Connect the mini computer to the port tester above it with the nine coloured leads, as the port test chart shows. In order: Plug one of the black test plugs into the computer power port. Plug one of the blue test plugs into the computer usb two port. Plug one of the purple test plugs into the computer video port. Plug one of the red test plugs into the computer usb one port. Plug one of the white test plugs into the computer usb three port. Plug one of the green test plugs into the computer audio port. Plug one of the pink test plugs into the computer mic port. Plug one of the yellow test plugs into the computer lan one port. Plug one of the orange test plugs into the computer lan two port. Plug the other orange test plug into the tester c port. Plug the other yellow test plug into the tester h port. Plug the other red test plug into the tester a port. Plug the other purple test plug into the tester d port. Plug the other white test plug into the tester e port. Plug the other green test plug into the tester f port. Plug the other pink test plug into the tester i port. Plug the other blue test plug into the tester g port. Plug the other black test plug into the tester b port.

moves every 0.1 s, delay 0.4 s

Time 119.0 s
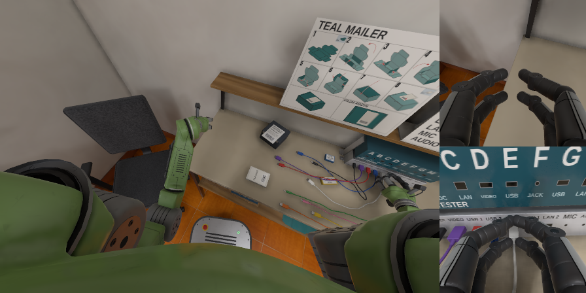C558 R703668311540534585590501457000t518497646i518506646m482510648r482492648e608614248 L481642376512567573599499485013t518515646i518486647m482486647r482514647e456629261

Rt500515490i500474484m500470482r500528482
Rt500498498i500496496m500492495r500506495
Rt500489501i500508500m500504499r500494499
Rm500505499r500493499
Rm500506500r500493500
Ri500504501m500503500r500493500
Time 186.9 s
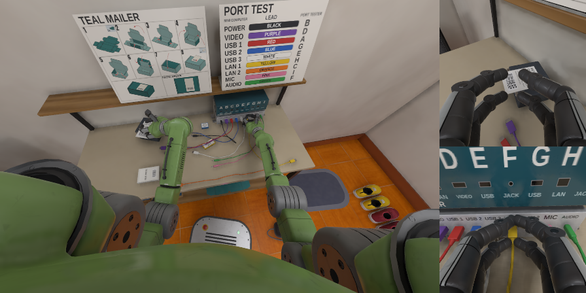C559 R545668404483535592598500518000t518498647i518507647m482508647r482491647e554620274 L417635362422547542547500588013t518515646i518486647m482486647r482515647e456625262

Rt500497497i500495495m500494495r500507495
Rt500488499i500507499m500506499r500495499
Rt500490501m500507500r500494500
Rm500507501r500493501
Rt500497501m500503501
Rr500496501
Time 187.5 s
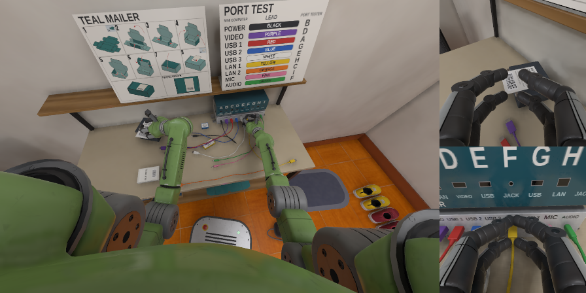C559 R545668404483535592598500518000t518495646i518507646m482509646r482491646e554620274 L417635362422547542547500588013t518515646i518486647m482486647r482515647e456625262

hold
hold
R500498498
R500492493501500500500
R502484487r500499500
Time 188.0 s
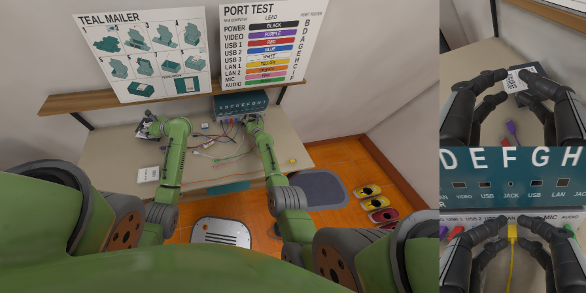C559 R546668404483535592598500518012t518486647i518514646m482515647r482485647e554620274 L417635362422547542547500588013t518515646i518486647m482486647r482515647e456625262

R504475479r500501500
R505469475502501500500r500502500
R505469478504503499500
R506471483507505498500
R507472487511507498500
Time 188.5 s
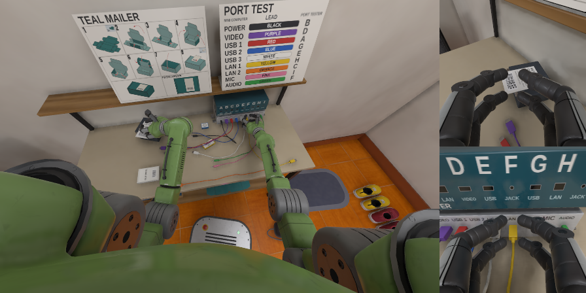C559 R546665401483534592598500518013t518486647i518514646m482515647r482483647e554619270 L417635362422547542547500588013t518515646i518486647m482486647r482515647e456625262

R508472488514509497500
R509472487515511497500
R510471485515513497500
R511472483514514497500e498498486
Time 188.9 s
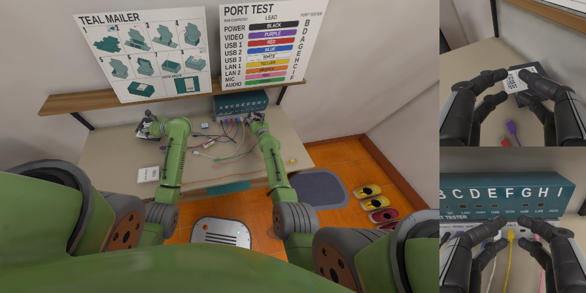C559 R549652393487529595599497514013t518486647i518514646m482515647r482485647e553613259 L417635362422547542547500588013t518515646i518486647m482486647r482515647e456625262

R513474481513514498500e499504486
R514477480513515498500e499509486 Le500500501
R514478478512516498500
R515481475510517499500
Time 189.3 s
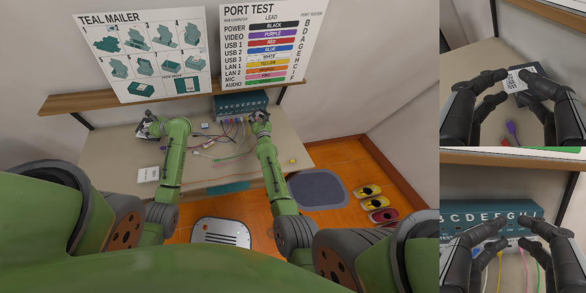C559 R553639387504510599600492497013t518486647i518514646m482515647r482485647e552612250 L417635362422547542547500588013t518515646i518486647m482486647r482515647e456625262

R516485474509518500500
R516488472508519501500
R515492471506519502500
R514497470504519503500
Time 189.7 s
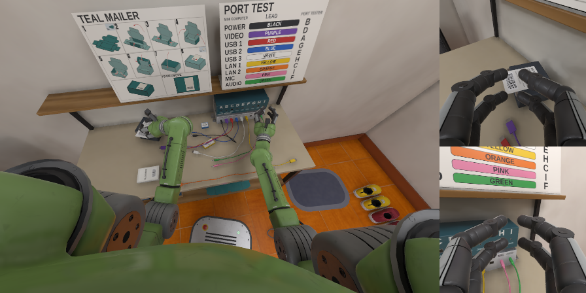C559 R559627379525491596596491474013t518486647i518514646m482515647r482485647e552613244 L417634362422547542547500588013t518515646i518486647m482486647r482515647e456624262

R513500470503520504500
R512504469502520505500
R509509469500519506500
R507513470499518507500
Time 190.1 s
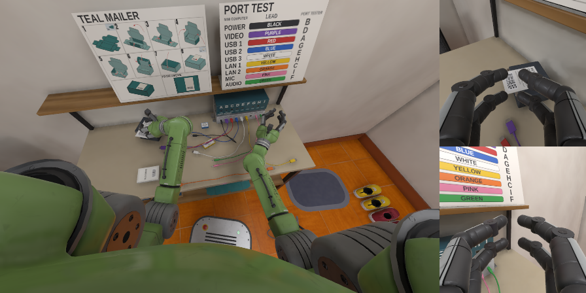C559 R567621367550482585586496449013t518486647i518514646m482515647r482485647e552612241 L417634362422547542547500588013t518515646i518486647m482486647r482515647e456624262

R505516471498518508500
R502519472496518509500
R499522474495517510500
R496525475494515511500
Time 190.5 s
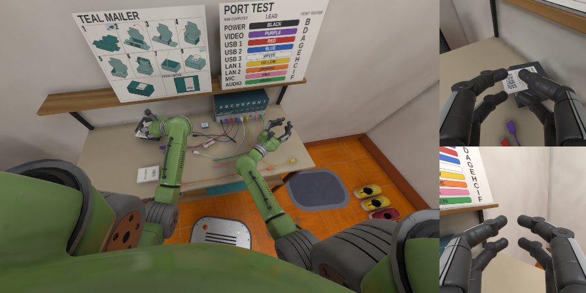C559 R572623353572485568569503427013t518486647i518514646m482515647r482485647e552612241 L417634362422547542547500588013t518515646i518486647m482486647r482515647e456624262

R492527477494514512500
R489529479493514513500
R487529482492513514500
R486528484492511514500
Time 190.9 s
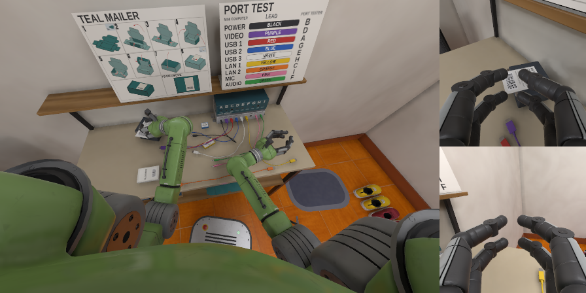C559 R574631341588498548548507412013t518486647i518514646m482515647r482485647e550612243 L417634362422547542547500588013t518515646i518486647m482486647r482515647e456624262

R487525487493509512500
R490519490495506509500
R494512493497504506500
hold
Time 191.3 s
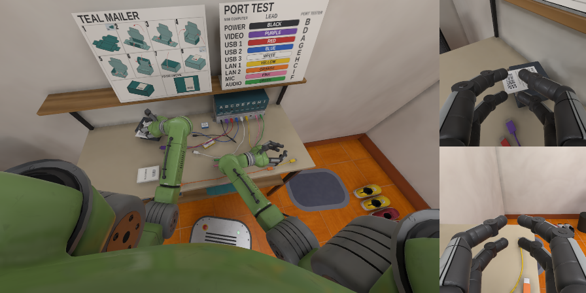C559 R570644331594519529529505404013t518486647i518514646m482515647r482485647e547612248 L417634362422547542547500588013t518515646i518486647m482486647r482515647e456624262

hold
R500499499
hold
R500504499 Le500493500
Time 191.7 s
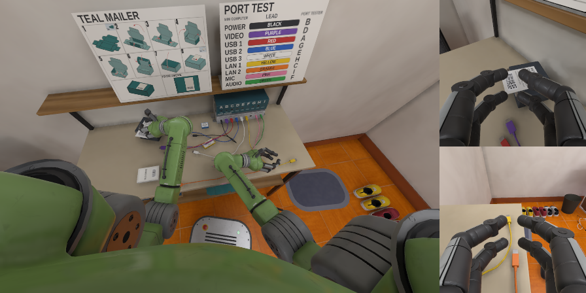C559 R565653327593533518519501402013t518486647i518514646m482515647r482485647e545612251 L417634362422547542547500588013t518515646i518486647m482486647r482515647e456624262

R498515498
R497526498500501501500
R496534498
R496534498
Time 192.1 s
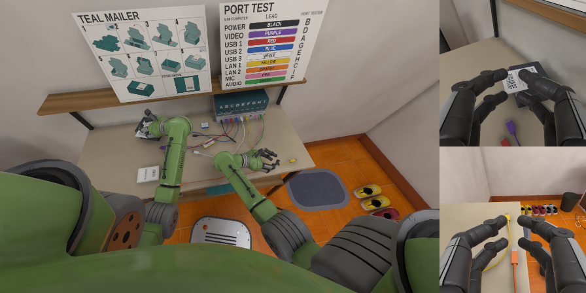C559 R565653327592534518519500402013t518486647i518514646m482515647r482485647e545612252 L417634362422547542547500588013t518515646i518486647m482486647r482515647e456624262

R497528498
R499519498
R500512499
R501507499
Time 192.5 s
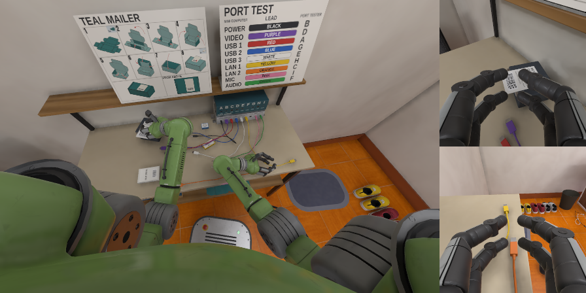C559 R564665326593534516517500401013t518486647i518514646m482515647r482485647e543616254 L417635362422547542547500588013t518515646i518486647m482486647r482515647e456624262

R503503500
R505502500
hold
hold
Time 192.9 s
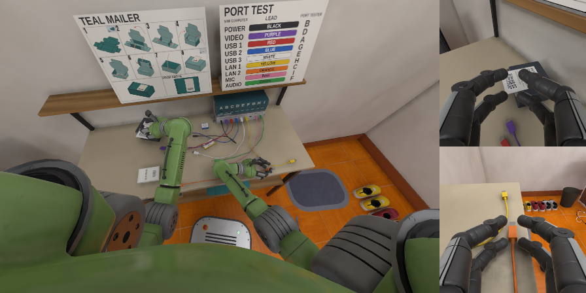C559 R563675326593534516517500402013t518486647i518514646m482515647r482485647e542620256 L417635362422547542547500588013t518515646i518486647m482486647r482515647e456624262

Rt500502500i500499501m500498500r500502500
R502501499t500506500i500496500m500495500r500506500
Ri500495500
Rt500506500i500494500m500494500r500506500
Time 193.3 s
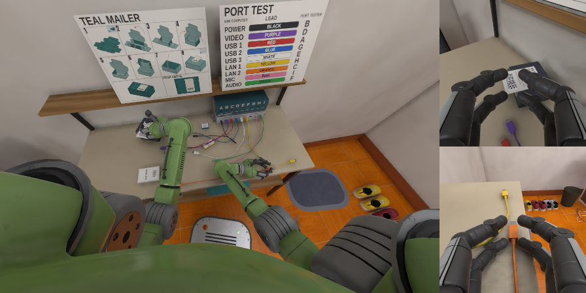C559 R564676326592534517518501402013t518486647i518514646m482515647r482485647e542621256 L417635362422547542547500588013t518515646i518486647m482486647r482515647e456624262

Rt500506499i500495500m500494499r500507499
Rt500504500i500495500m500493499r500507499
Ri500495500m500493499
Rt500504498i500493497m500491497r500508497
Rt500515492i500479488m500477488r500522488
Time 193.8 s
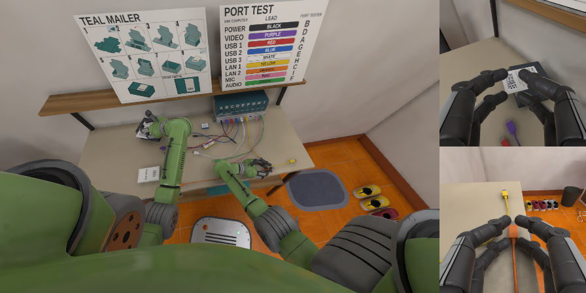C559 R564676326592534517518501402002t518492647i518510647m482512647r482489647e542621256 L417635362422547542547500588013t518515646i518486647m482486647r482515647e456624262

Rt500525485i500466477m500464477r500536476
Rt500530479i500459468m500456467r500543466
Rr500543467
R501499499t500529480
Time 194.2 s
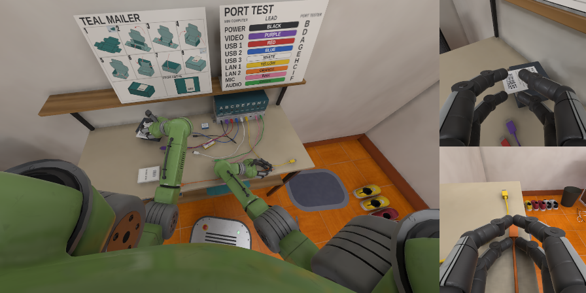C559 R564675326592534517518500402000t518495647i518507647m482510648r482492648e542621256 L417635362422547542547500588013t518515646i518486647m482486647r482515647e456624262

R502488499
R502475502500499499500
R504466510502496497500
R507462520503492495500
R511465530504489494500
R512469537506487492500
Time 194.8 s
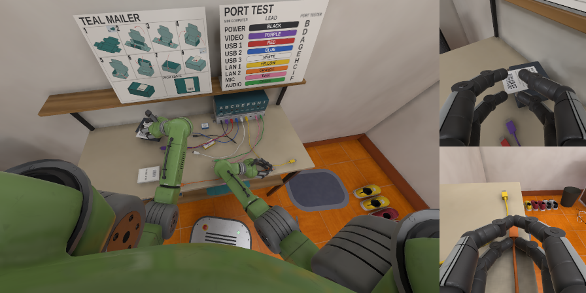C559 R565673326592535517518500402000t518497646i518506646m482510648r482493647e543620255 L417635362422547542547500588013t518515646i518486647m482486647r482515647e456624262

R511471541506485492500
R510473542506484492500
R507475540506483493500
R504477539505482493500
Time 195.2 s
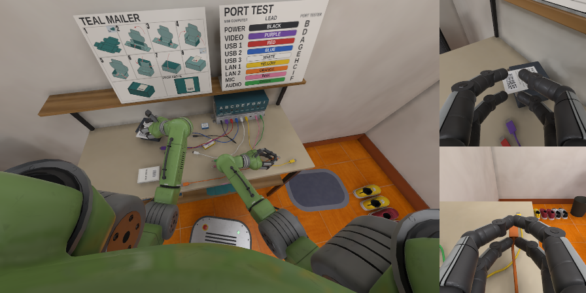C559 R568658335592528528528503404000t518497646i518506646m482510648r482493647e545617253 L417635362422547542547500588013t518515646i518486647m482486647r482515647e456624262

R502480538504481494500
R500483536503481495500
R498487534502481495500
R496490533502480496500
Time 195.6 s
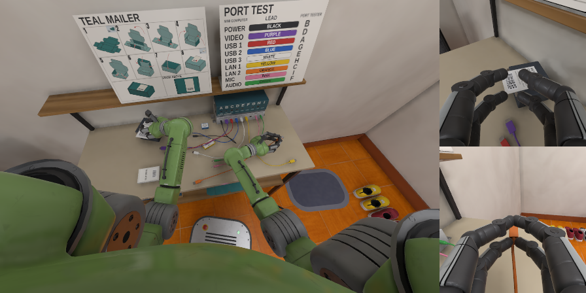C559 R572646354585515550550506413000t518497646i518506646m482510648r482493647e547618254 L417635362422547542547500588013t518515646i518486647m482486647r482515647e456624262

R494494530501480497500
R492497527499480498500
R491501524498480498500
R491504521497481499500
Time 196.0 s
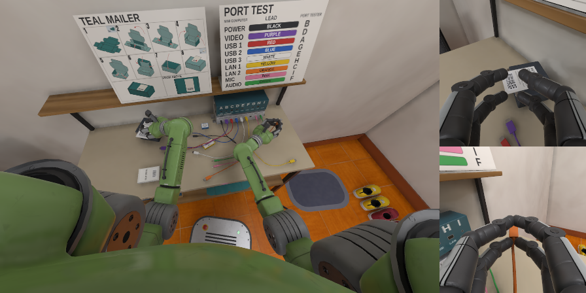C559 R572638372570506571571504430000t518497646i518506646m482510648r482493647e548619254 L417635362422547542547500588013t518515646i518486647m482486647r482515647e456624262

R490508517496481500500
R490511514495481500500
R490516510494481500500
R490519507493482501500
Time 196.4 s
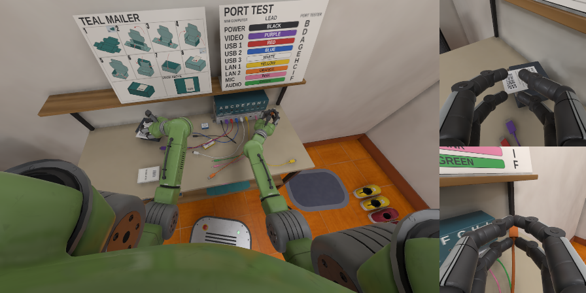C559 R568637385547504588588500453000t518497646i518506646m482510648r482493647e550619255 L417635362422547542547500588013t518515646i518486647m482486647r482515647e456624262

R491522503491483501500
R491524499491483501500
R492526495490484502500
R494527494490485502500e506483513
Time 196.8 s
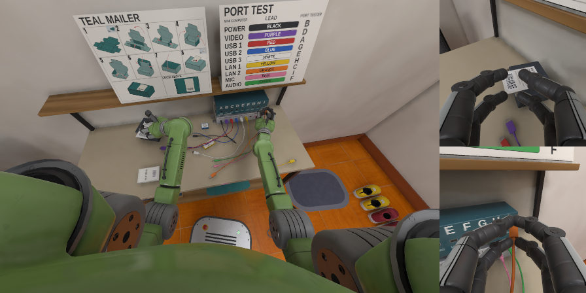C559 R563642392521511597598497479000t518497646i518506646m482510648r482493647e552618256 L417635362422547542547500588013t518515646i518486647m482486647r482515647e456624262

R495528496491488501500e506499512 Le500498500
R495531500493491501500
R496527504496495501500
R498520506498498500500
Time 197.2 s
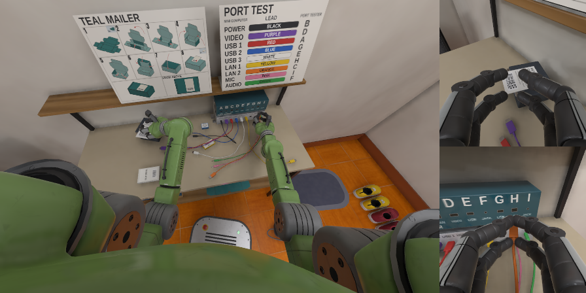C559 R558652392497524597600498503000t518497646i518506646m482510648r482493647e554610260 L417635362422547542547500588013t518515646i518486647m482486647r482515647e456624262

R499510504
R499502500
hold
hold
